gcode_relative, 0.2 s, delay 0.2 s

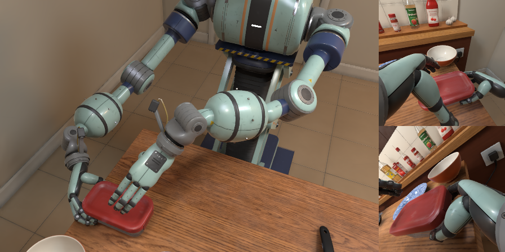R 779 -190 26, 7 94 -33, 99 -10 -7, 75, tips 15 3 124, 24 93 125, 6 92 125, -11 40 66. L 743 -124 120, 2 -50 -86, -100 1 -3, 96, tips 15 20 119, 21 -113 120, 4 -114 121, -13 -114 117. Camera 1111 190 778, -65 -28 -71, -40 92 0

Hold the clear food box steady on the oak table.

T1 G91 G1 X0.0 Y0.0 Z0.0 A0.0 B0.0 C0.0 S55.3
T1 M100 (thumb) 3.3 23.5 -12.9
T1 M100 (index) -0.6 -13.8 -2.6
T1 M100 (middle) 0.0 -13.8 -4.1
T1 M100 (ring) -0.2 0.0 -1.4
